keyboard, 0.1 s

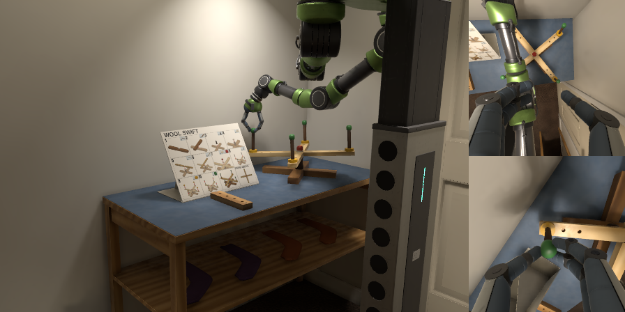R 93 334 2150, 0 100 0, 99 0 -11, 13, tips 0 -15 143, 12 16 145, -12 13 145. L 395 -54 2007, 5 98 21, 86 -15 49, 43, tips 0 31 145, 12 -30 147, -12 -30 147. Base. Camera 1351, 0 21 98, 100 0 0

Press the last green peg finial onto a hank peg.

R> f1 x12 L> x1
